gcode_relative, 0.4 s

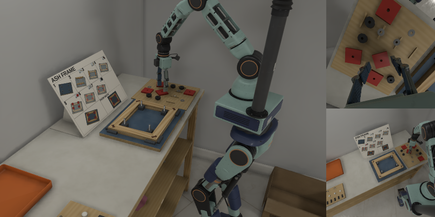R 527 -23 49, 0 -1 -100, -89 45 0, 72. Base. Camera -371 1191 772, 51 -70 -50, -80 -61 4

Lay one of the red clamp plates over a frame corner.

G91 G1 X0.2 Y2.9 Z-17.9
